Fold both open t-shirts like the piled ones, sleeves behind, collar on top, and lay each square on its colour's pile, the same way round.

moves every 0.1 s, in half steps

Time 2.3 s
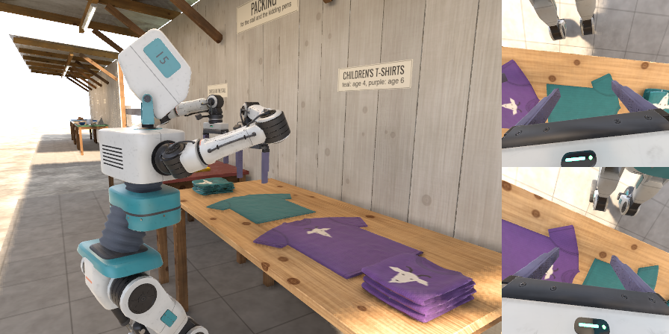C510 R499570576500600500431500572128e514514503 L459562638500600500431500572128e391509666

R500500500500500500460 L500500500500500500460
R501500503500504500460 L499502502500498500460
R502500505500508500460 L498502506500494500460
R502502507500512500500 L497504507500492500500
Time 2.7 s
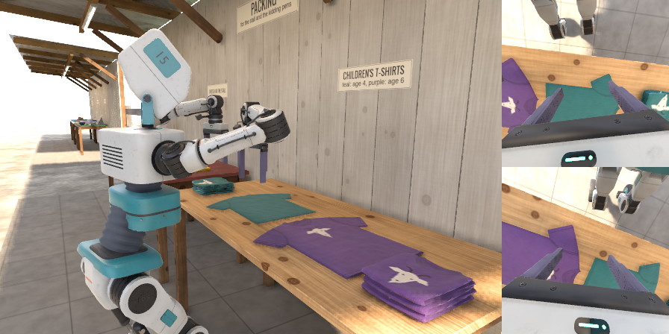C510 R499570576500600500434500575101e514514503 L458562638500600500429500570101e390509666

R503502510500514500460 L498506510500490500460
R504502512500518500460 L498508512500486500460
R505502515500520500460 L495508513500486500464
R504502517500522500466 L495508513500484500500
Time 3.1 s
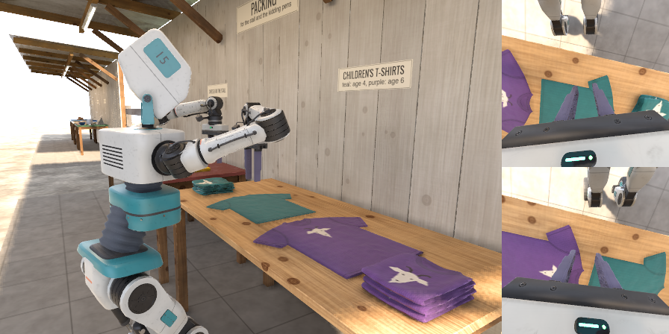C510 R500571579500600500446500584039e514513506 L458564641500600500422500563036e389510667

R504504519500526500500 L496510516500482500500
R506506519500528500500 L495512518500480500500
R506508519500530500500 L495514519500480500500
R507508522500532500500 L494516521500478500500
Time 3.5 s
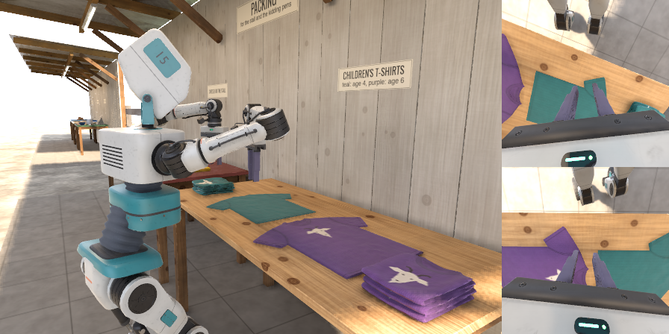C510 R501572584500600499466500594036e515513510 L456567645500600500413500550036e386511669

R506510524501532498500e497490518 L494518521500476500500
R506512524501534498500e497490518 L494520521500476500500
R507514522500534500500e500498517 L492522521500476500500
R507516522502532501500e500500517 L492522521500476500500
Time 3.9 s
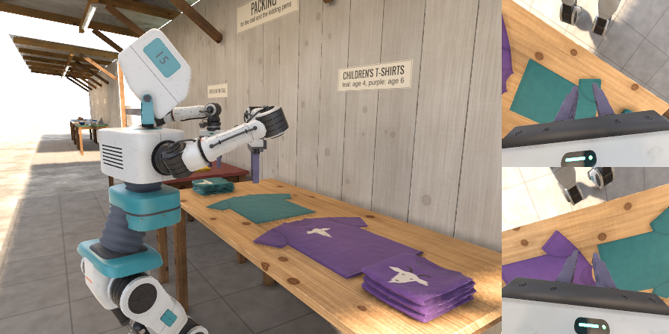C510 R503575589500600500491500600036e514511514 L455571650500600500405500532036e384513670

R507518522502532501500e499500519 L495522519500476500500
R507518522500532500500 L495524519500478500500
R507518522500530500500 L495526519500478500500
R505520521500530500500 L495526519500478500500
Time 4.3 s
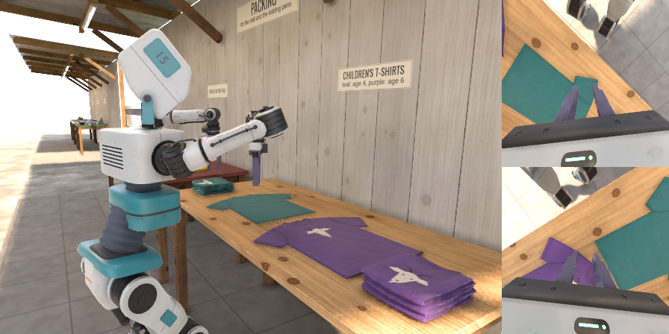C510 R504579594500600499516501599036e514511519 L454577654500600500401500515036e381515672

R506522519501530498500 L495526518500480500500
R506524519501528498500 L495526518500480500500
R506524519502526501500 L495526518500480500500
R504524517502526501500 L494528515500482500500
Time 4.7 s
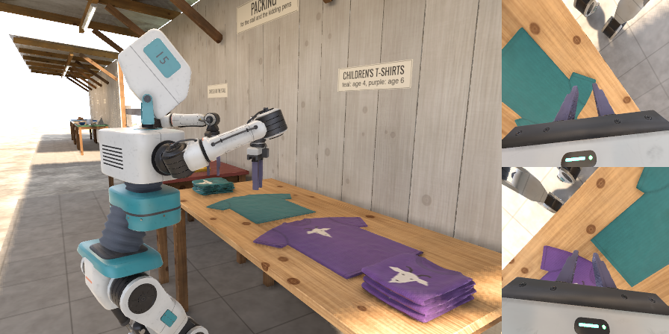C510 R505585598500600500537500593036e514513523 L453583658500600500400500499036e379518674

R505526515500524500500 L495530513500482500500e492504503
R504526517500524500500 L496530516500482500500
R504526517500524500500 L496530516500482500500
R503528514500522500500e498502516 L497530514500484500500
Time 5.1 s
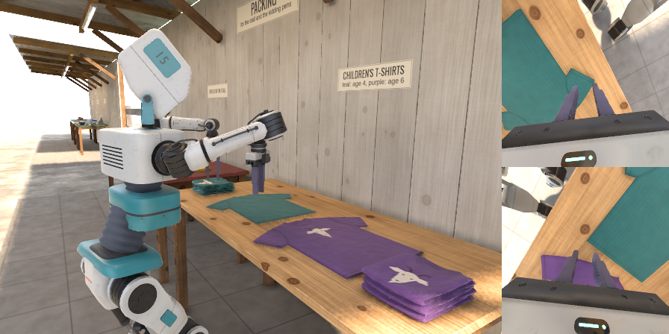C510 R506591602500600499554501584036e514514527 L452590661500600499401500485036e378520675

R503528514500522500500 L496530511500484500500
R505528515503522499500 L498532512501484498500
R504530512501520498500 L498532512500486500500
R504530512500518500500 L496532511500486500500
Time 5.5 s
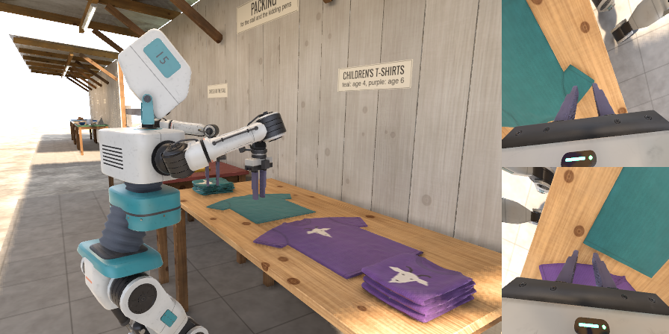C510 R507597604500600500567500574036e514516531 L451597664500600499403500474036e377523676

R504530512500518500500 L496532511502486501500
R502530511500518500500 L496534509500486500500
R502530511500518500500 L499534508500486500500
R503532510502516501500 L498532510500488500500
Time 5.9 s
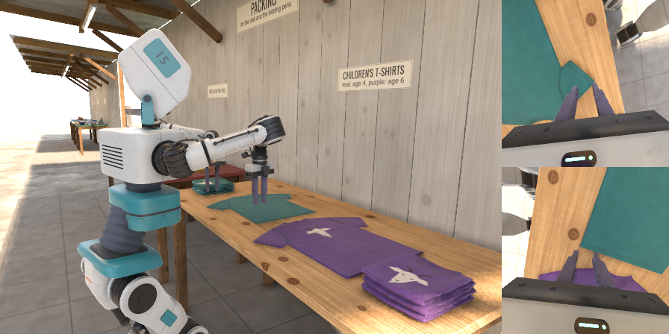C510 R508604607500600499577500564036e514519534 L450604666500600500407500464036e377526676

R503530510502514501500 L500532506500488500500
R503530508500514500500 L498532506500488500500
R502530507501512498500 L498532506501490498500
R502530505501510498500 L500532506501492498500
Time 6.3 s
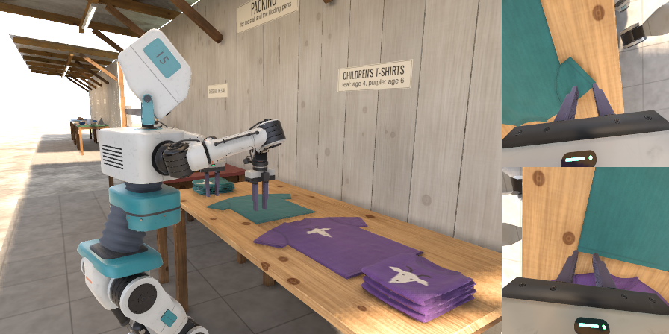C510 R508611609500600500583500556036e515522537 L450612667500600500410500456036e377529677

R500528504500508500500 L499530504500494500500
R502528505500506500500 L499528504500494500500
R500528504500506500500 L499526504500496500500
R501524503500506500500 L499522502500496500500
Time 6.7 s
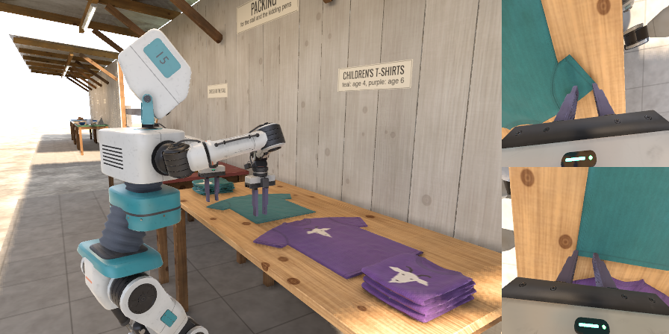C510 R508617610500600500585500552036e515525539 L449618668500600500412500452036e377532677

R501522503500504500500e498502506 L501520503500496500500
R499520502500504500500 L501516503
R499514502 L500514500500498500500e503496499
R500510500 L500510500e503494499
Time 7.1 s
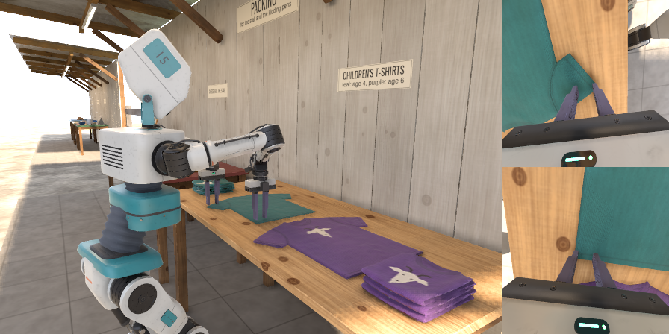C510 R508621610500600499587500550036e514526540 L450621668500600500413500450036e378533677

hold
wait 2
R500500500 L500500500
R500502500 L500504500
R500504500 L500506500
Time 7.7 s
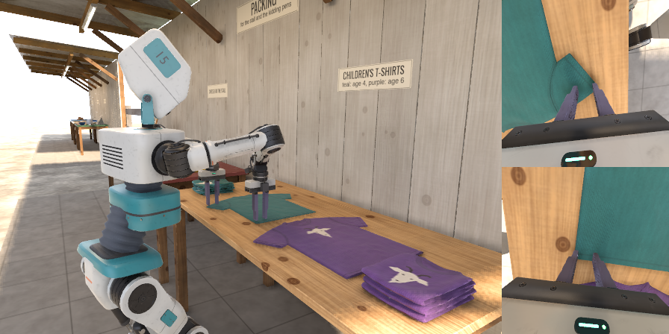C510 R508622610500600500587500550036e514527541 L450622669500600500413500450036e378533677

L500508500
R500502500 L500508500
R500502500 L500508500
R500504500 L500506500
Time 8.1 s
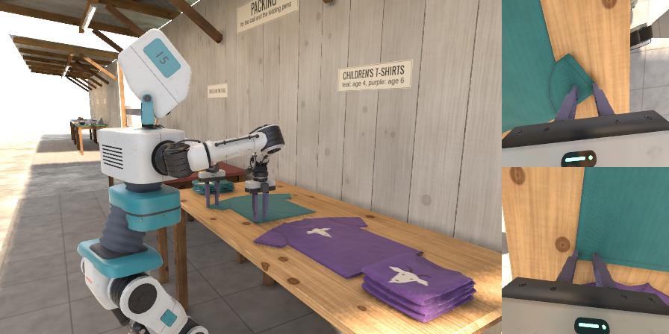C510 R508622610500600500587500550036e514527541 L450624669500600500413500451036e378534677

L500506500
R500502500 L500508500
R500502500 L500508500
R500504500 L498508499
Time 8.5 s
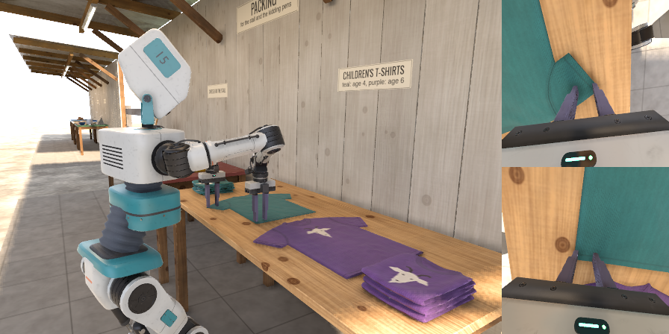C510 R508623610500600500587500550036e514527541 L450625669500600500413500450036e379535677

hold
R501504503
hold
R500502500
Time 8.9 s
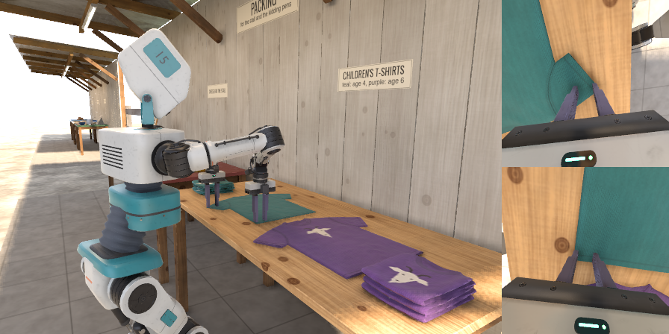C510 R508624610500600500587500550036e514528541 L450625669500600500413500450036e378535677

hold
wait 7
R500502500
R500504500
R500506500
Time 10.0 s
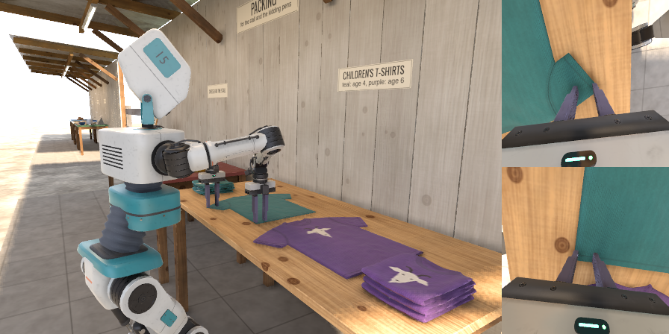C510 R508624610500600500587500550036e514528541 L450625669500600500413500450036e378535677

hold
R502504501
hold
R500504500 L500510500
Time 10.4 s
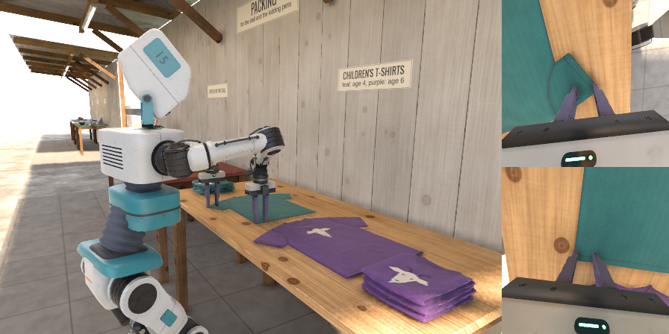C510 R508625610500600500587500550036e514528541 L450625669500600500413500450036e378535677

R500506500
L498508499
hold
R500506500
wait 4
R500506500500500500492 L500508500500500500492
hold
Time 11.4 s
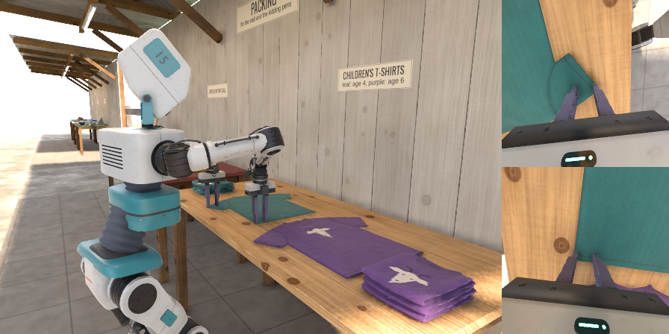C510 R508625610501600500587499550036e514528541 L450625669500600500413500451036e379535677

hold
hold
R500508500499502502492
L498510499500500500492
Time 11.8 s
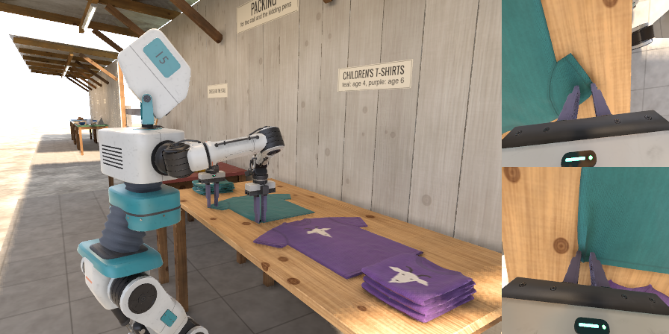C510 R509625610501600500587499549020e514528541 L450625668500600500413500451021e379535677

R498506499499500502492
R498508499 L497508501499500502492
R498508499499500502495
L497508501500500500495
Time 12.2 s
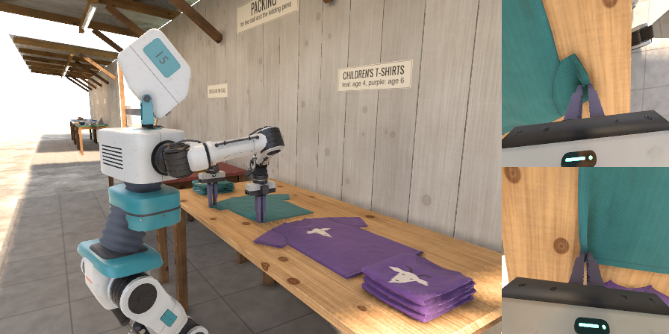C510 R508625610500600500587500550007e514528541 L450625668500600500413500451007e379535677

R501508498500500500497
L497510501500500500497
hold
hold
R501508498499500502497
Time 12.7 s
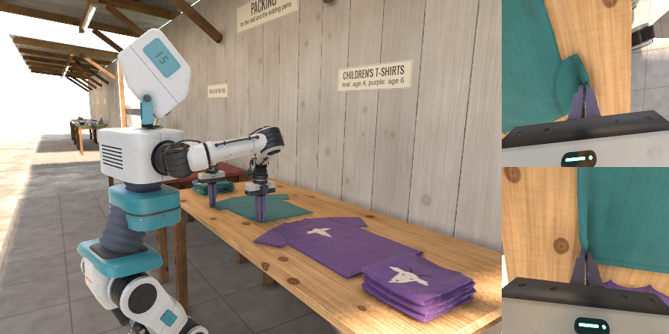C510 R508625610501600501587499550004e514528541 L450625669501600500413501451004e378535677

L498508499501498503497
hold
L499510502499500502500
hold
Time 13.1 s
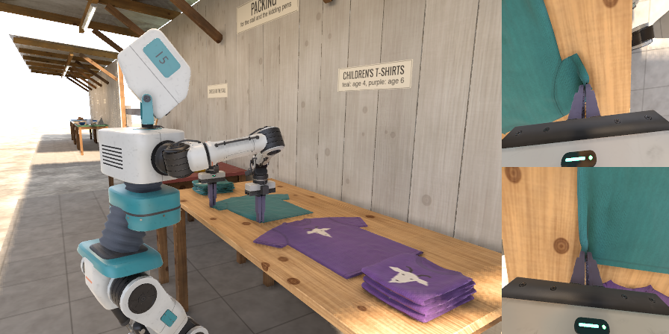C510 R508625610500600501587499550004e515528541 L450625669500600500413500450004e379535677

L497508501
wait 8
L498510499
hold
hold
R495502496 L494504498
R492498493497500501500 L491500496
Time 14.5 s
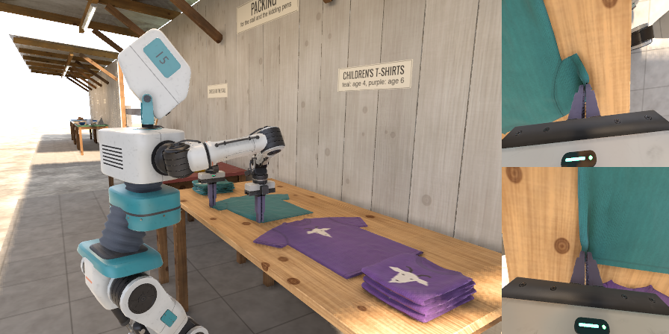C510 R508624610500600500587500550004e515528541 L449625668500600500413500450004e378535677

R488494491 L485496494
R484490492 L482492491
R478492490 L479492488
R475496486 L475494486
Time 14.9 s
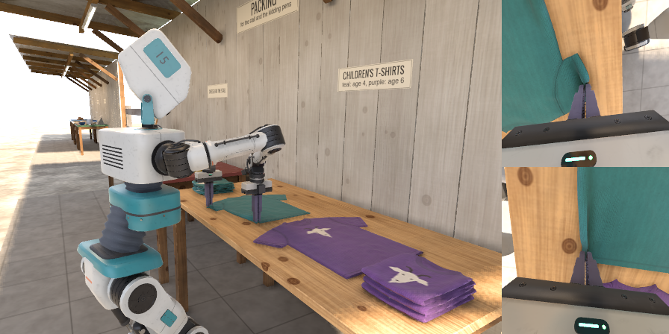C510 R504623608500600500587500550004e515527539 L445623666500600500413500450004e375534678

R472498483 L472496485
R470498482 L470496484
R468498482 L468496482499500502500
R467498481 L467498481
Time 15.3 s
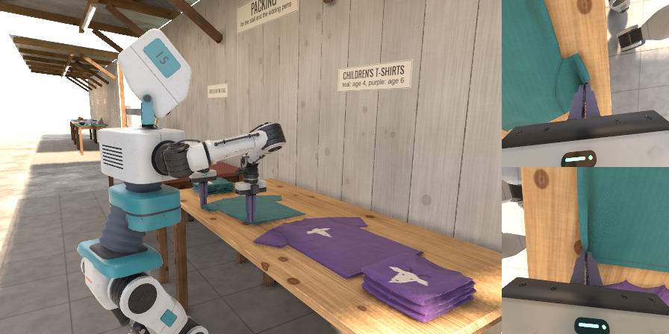C510 R497622603500600500587500550004e515525537 L438622662500600500413500450004e369533679

R467498481 L467498481
R467498481 L467498481
R467500481 L465498480
R465500480 L465498480
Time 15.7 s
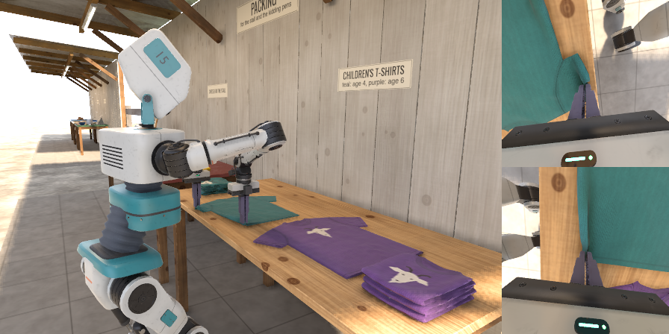C510 R489622599500600500587500550004e515523536 L431622658500600500413500450004e363533679

R463500479e497490501 L465498480
R463500479e494484504 L463500479
R462500477e497490503 L461500479e469494497
R460500476 L459500478
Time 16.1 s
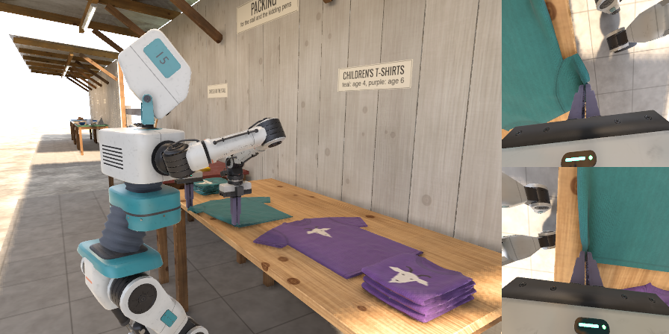C510 R481622594500600500587500550004e514521536 L422621653500600500413500450004e356532679

R463498479 L463498479
R464500482 L465500480
R468500483 L468502482
R474500484 L472502485
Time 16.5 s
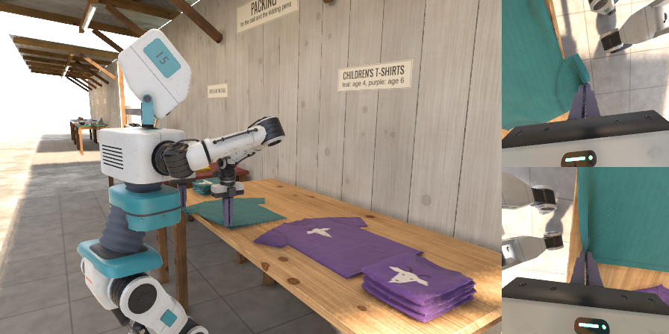C510 R474622590500600500587500550004e514520537 L415621649500600500413500450004e350533679

R479500488 L479500488
R484500492 L486500492
R491500495 L493500495
hold
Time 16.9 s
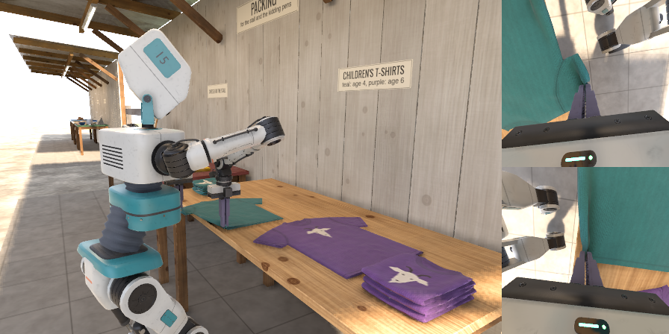C510 R471622588500600500587500550004e514520537 L412621647499600500413499450004e347533679

L500500500
hold
hold
R502498501497500503500 L502494501
R502494501496500505500 L506486502499500502500
